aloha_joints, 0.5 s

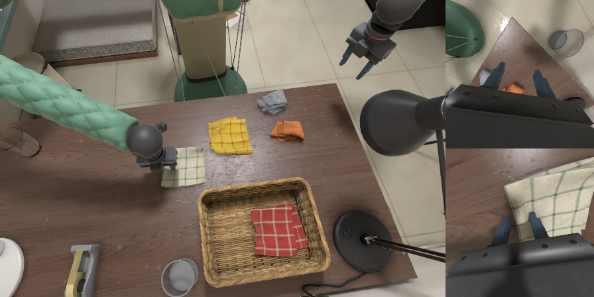R joints 101 50 -124 111 -93 63 -111, 706 -266 16, 0 0 -100, 16 99 0, 41. L joints 115 74 -119 129 92 -82 -15, 579 384 182, 0 0 -100, 93 37 0, 60. Torso joints 583. Base. Camera 989 -122 740, -39 8 -92, 22 97 -1
[2.016, 1.294, -2.084, 2.244, 1.605, -1.426, -0.270, 0.54, 1.758, 0.867, -2.159, 1.934, -1.620, 1.107, -1.935, 0.37, 0.583, 0.000, 0.000, 0.000]

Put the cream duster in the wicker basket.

[2.013, 1.293, -2.085, 2.244, 1.603, -1.423, -0.270, 0.54, 1.759, 0.851, -2.169, 1.930, -1.618, 1.097, -1.926, 0.25, 0.585, 0.000, 0.000, 0.000]
